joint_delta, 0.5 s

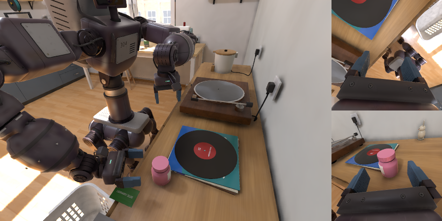R joints 31 96 -76 104 -102 -56 -1, 509 -492 73, 90 42 -8, 42 -91 -1, 94. L joints 100 5 -68 78 -102 95 31, 519 -234 197, 2 0 -100, -87 -49 -1, 78. Torso joints 185. Camera 723 -738 507, -32 76 -57, 93 37 -4

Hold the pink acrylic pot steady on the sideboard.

R565423499445520562483500 L502501501502500502501500 T499
